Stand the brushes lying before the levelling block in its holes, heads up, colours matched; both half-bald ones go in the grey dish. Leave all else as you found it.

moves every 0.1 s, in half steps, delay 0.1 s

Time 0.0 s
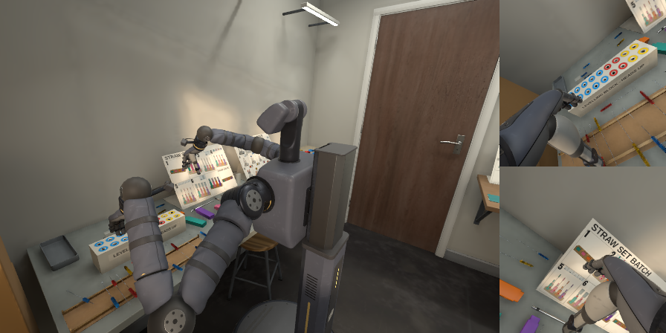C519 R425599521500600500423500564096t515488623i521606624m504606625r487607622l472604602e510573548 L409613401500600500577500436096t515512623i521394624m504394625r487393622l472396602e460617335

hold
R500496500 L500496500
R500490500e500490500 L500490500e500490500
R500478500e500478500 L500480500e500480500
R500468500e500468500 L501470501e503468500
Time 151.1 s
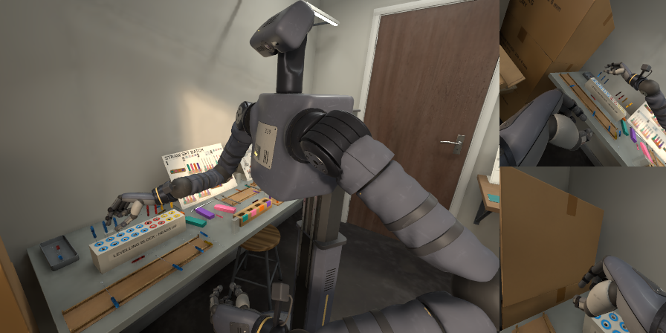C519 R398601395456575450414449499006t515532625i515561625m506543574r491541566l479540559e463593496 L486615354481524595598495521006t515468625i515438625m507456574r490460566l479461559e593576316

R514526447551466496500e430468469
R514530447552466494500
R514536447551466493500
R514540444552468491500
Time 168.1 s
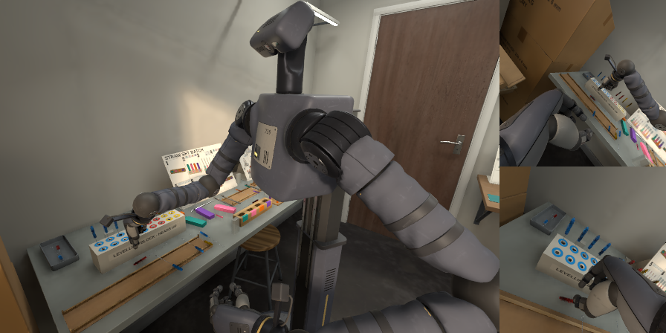C519 R399628414497600505425494566005t515532624i515561625m506544574r490541566l478540559e455596466 L486615354481524595598495521006t515468625i515438625m507456574r490460566l479461559e593576316

R493500502508472480500
R496506504503484489500
R497506506501494496500
hold
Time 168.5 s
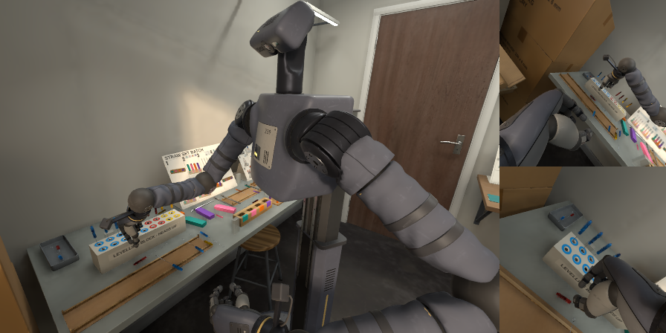C519 R399629415506599509416500554005t515532624i515561625m506544574r490541566l478540559e453595468 L486615354481524595598495521006t515468625i515438625m507456574r490460566l479461559e593576316

hold
hold
R500528497
R500556497
R501570499500498500500
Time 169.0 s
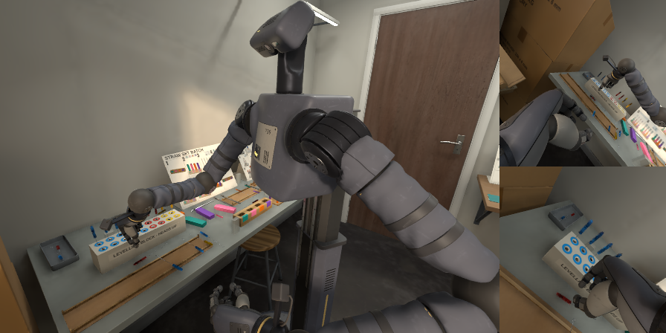C519 R399633414506599509416500554005t515532624i515561625m506544574r490541566l478540559e455596467 L486615354481524595598495521006t515468625i515438625m507456574r490460566l479461559e593576316

R500566500e511508503
R501556499e507504501
R500542500
R500528500
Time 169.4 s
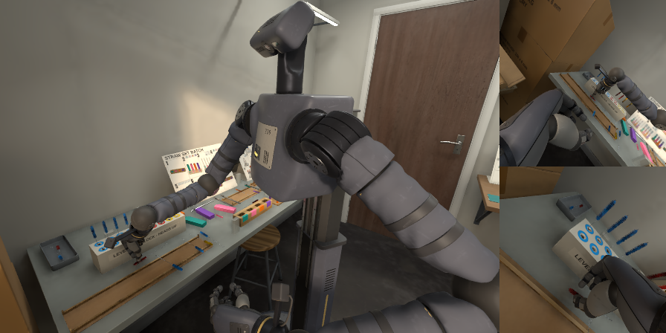C519 R399646414506599509416500554005t515532624i515561625m506544574r490541566l478540559e457597467 L486615354481524595598495521006t515468625i515438625m507456574r490460566l479461559e593576316

R500516500
R501508499
hold
Rt500502500i500498500
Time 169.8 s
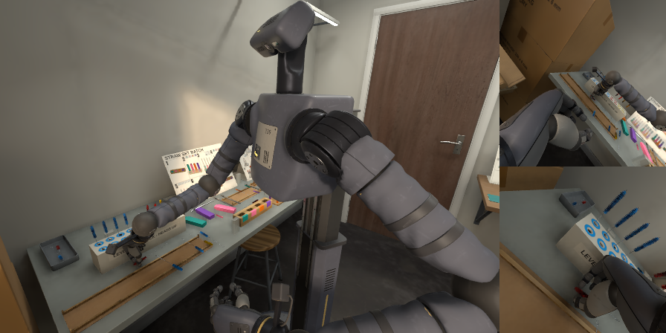C519 R399649414505599509416499554005t515532624i515562625m506544574r490541566l478540559e457597467 L486615354481524595598496521006t515468625i515438625m507456574r490460566l479461559e593576316

R500502500t501506498i501493498m500500498r500500498l501500498
R500502500499500499500t501509498i501491498m500500497r500500497
Rt501506499i501494499m500500497l501500497
Rt500498501i500502501m500500497r500500497
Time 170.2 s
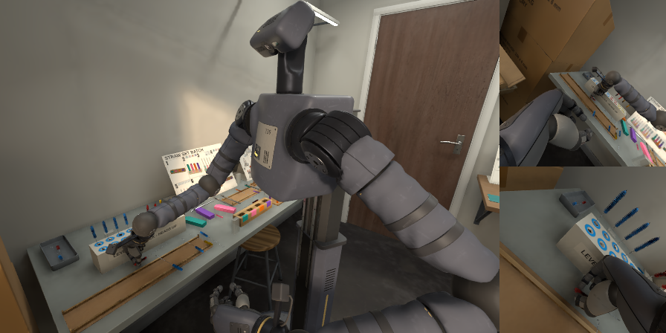C519 R398649414506599509416500554000t516537623i516556624m506544572r490541564l479540558e457597467 L486615354481524595598495521006t515468625i515438625m507456574r490460566l479461559e593576316

Rt500496501i500503501m500500497r500500497l500500498
Rm500500498r500501499
Rt499500500i500501500m500499500
Rt500501500m500500501r500500501l500500501
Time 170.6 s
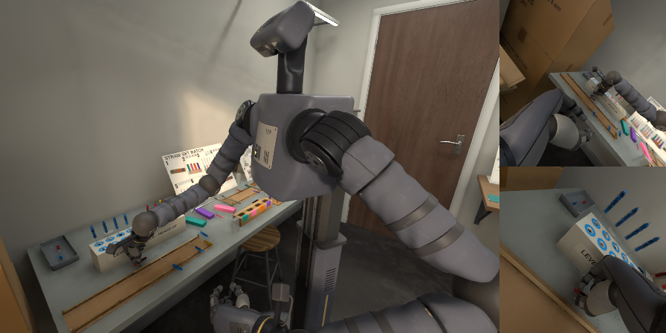C519 R399649414506599509416500554001t516534624i516557625m506544569r490541561l479540555e457597467 L486615354481524595598496521006t515468625i515438625m507456574r490460566l479461559e593576316

Rr500500501
Rm500500501
Rr500500501
Rl501500501
R500498500
R500492500
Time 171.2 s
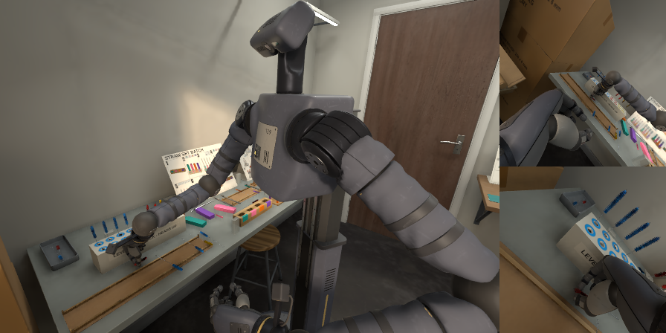C519 R399649414506599509416500554001t515535624i516558624m506543571r490541563l479540557e457597467 L486615354481524595598495521006t515468625i515438625m507456574r490460566l479461559e593576316

R500484500
R499474501
R499466501t500503501i500499501m500500504r500499503l500499502
R500462500
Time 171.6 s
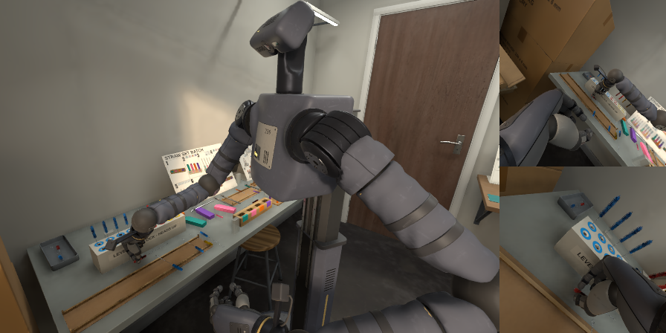C519 R399644414506599509416500554000t515535624i516558625m506543572r490541564l479539558e457597468 L486615354481524595598495521006t515468625i515438625m507456574r490460566l479461559e593576316

R500476500i500498501
R500492500t500502499i500498499m500501500r500501500
Rt500501500i500499500r500501500
Ri500499500
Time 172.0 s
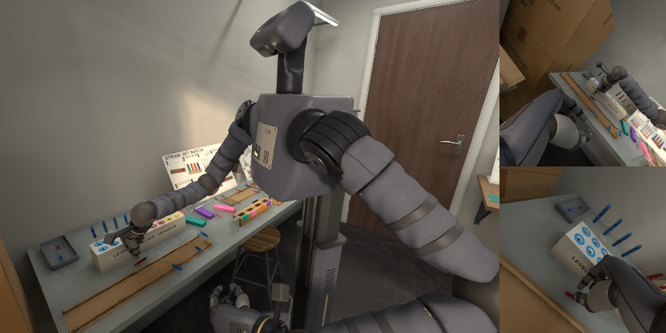C519 R399641414506599509416500554000t516539624i516556625m506544574r490540565l479539559e456597468 L486615354481524595598495521006t515468625i515438625m507456574r490460566l479461559e593576316

Rr500500501
hold
hold
hold
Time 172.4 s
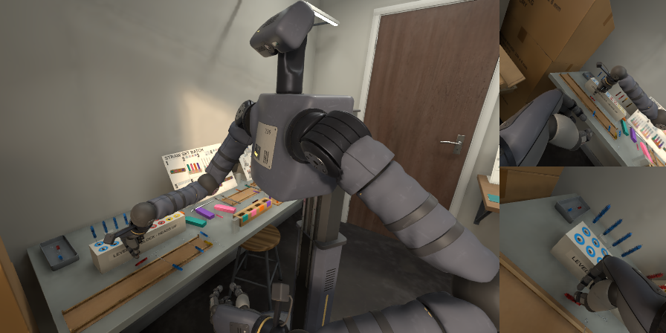C519 R399641414506599509416500554000t516538625i516555626m506544574r490540566l479539559e456597468 L486615354481524595598495521006t515468625i515438625m507456574r490460566l479461559e593576316

R500480500t499496500i499504500
R500460500t500493500i499507500
R499450501i499506500
R500454500t500496500
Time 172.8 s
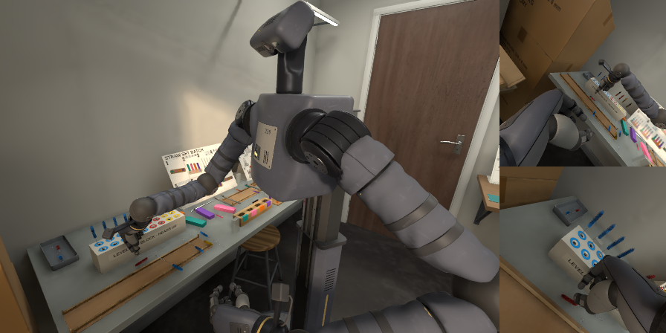C519 R399634414506599509416500554004t515533625i516561625m506544574r490540566l479539559e455596468 L486615354481524595598495521006t515468625i515438625m507456574r490460566l479461559e593576316

R500472500
hold
hold
R504516504501498499500
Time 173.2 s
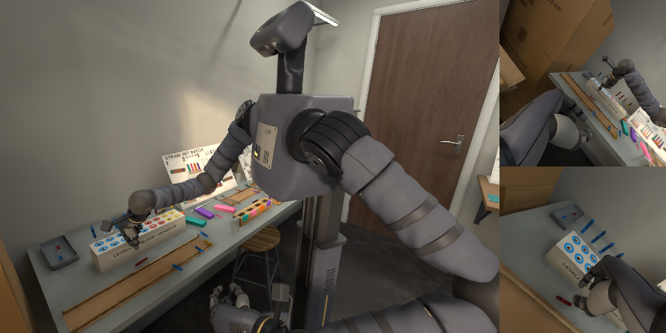C519 R399630414506599509416500554006t515532625i515561626m506544574r490540566l479539559e454595468 L486615354481524595598495521006t515468625i515438625m507456574r490460566l479461559e593576316

R509534505504496498500
R510544507506496497500
R510542507506498497500
R510540507506498497500
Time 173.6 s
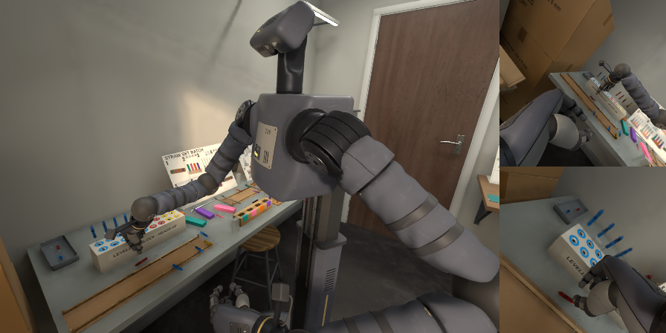C519 R401639416508599513414500552006t515532625i515561626m506544574r490540566l479539559e456597468 L486615354481524595598495521006t515468625i515438625m507456574r490460566l479461559e593576316

R510542507506496497500
R507540504e503502503
R503536503
R499526501
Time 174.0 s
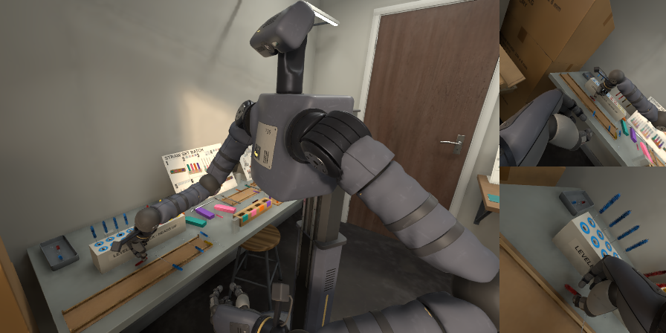C519 R402647417509598515414500550006t515532625i515561626m506544574r490540566l479539559e457597469 L486615354481524595598495521006t515468625i515438625m507456574r490460566l479461559e593576316

R500518500
R500508500
hold
hold
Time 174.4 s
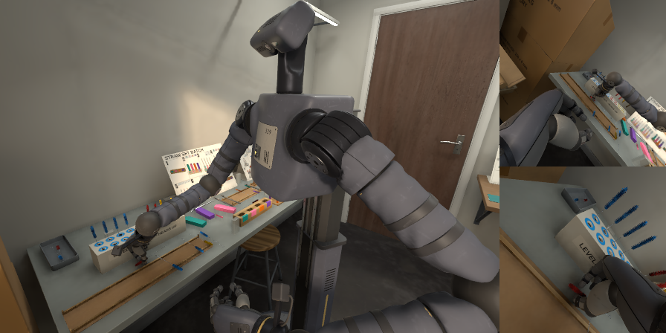C519 R402649417508599515414500550006t515532625i515561625m506544574r490540566l479539559e458598468 L486615354481524595598496521006t515468625i515438625m507456574r490460566l479461559e593576316

hold
Rt500506500i500495500
hold
R500502500i501494500
Rt501503499i501496499r500500499
Rt501503499i501496499m500499499r500500498l500501499
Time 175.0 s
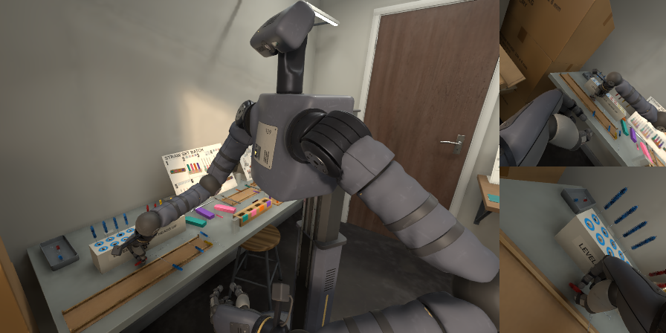C519 R402649417508599515414500550000t515537625i516558626m506544574r490540566l479539559e458598468 L486615354481524595598496521006t515468625i515438625m507456574r490460566l479461559e593576316

Rt500503499m500499498
Rr500500498l500501499
Rl501500499
Ri500496499m500500499
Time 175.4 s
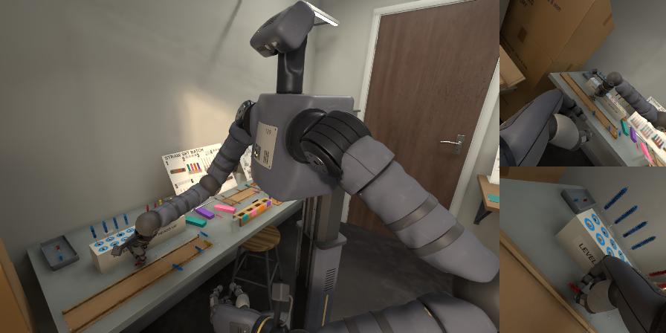C519 R402649417508599515414499550000t515537624i516558626m507543572r490540564l478540558e458598468 L486615354481524595598496521006t515468625i515438625m507456574r490460566l479461559e593576316

hold
hold
hold
R503500500
R503498500
